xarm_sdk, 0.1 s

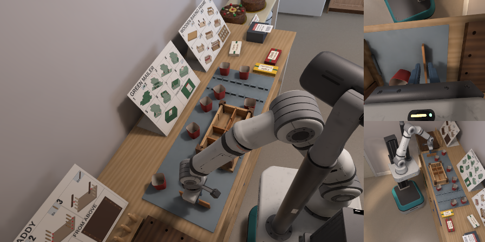R -29 452 89, 0 0 -100, -97 23 0, 19. Base. Camera -346 292 1033, 56 26 -79, 23 -96 -15
arm.set_servo_cartesian([-28.6, 452.2, 88.7, -179.8, -0.2, -103.4])
arm.set_gripper_position(149)
base.move(0.0, 0.0, 0.0)

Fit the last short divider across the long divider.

arm.set_servo_cartesian([-28.9, 452.2, 88.7, -180.1, -0.3, -103.4])
base.move(-0.1, 0.0, 0.0)
